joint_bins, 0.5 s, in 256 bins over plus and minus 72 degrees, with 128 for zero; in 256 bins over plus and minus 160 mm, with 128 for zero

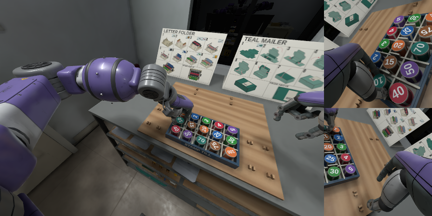R joints 149 67 -110 116 96 -54 9, 500 -202 151, 0 0 -100, 77 63 0, 29, tips 15 16 124, 15 77 126, 7 44 74, -10 40 66. L joints 109 56 -82 129 60 -64 42, 462 94 54, 0 0 -100, -81 59 0, 17, tips 15 -24 124, 15 -68 125, 6 -45 63, -11 -43 56. Torso joints 366. Base. Camera 178 37 398, 64 32 -70, 45 -89 0

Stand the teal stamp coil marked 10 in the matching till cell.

128 128 128 128 128 128 128 78 128 128 128 128 128 128 128 128 128 128 128 128 127 127 128 128 127 128 129 5 128 128 128 128 128 128 128 128 128 128 128 128 128 128 128 128
